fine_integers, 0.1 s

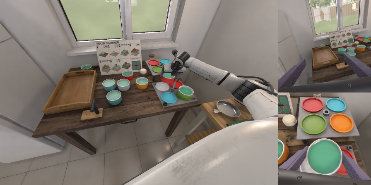R 614 -501 107, 52 -25 -82, -44 -90 0, 103. L 313 377 339, 91 -36 -23, -37 -93 -1, 128. Base. Camera 144 -34 547, 64 -29 -72, -41 -91 0
61438,-50066,10683,27961,-6389,8904,10310,31277,37703,33873,22548,-4374,17955,12800,0,0,0

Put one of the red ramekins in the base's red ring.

60933,-53446,10612,27644,-7090,8857,9100,31225,37736,33877,22541,-4372,17962,12800,0,0,0
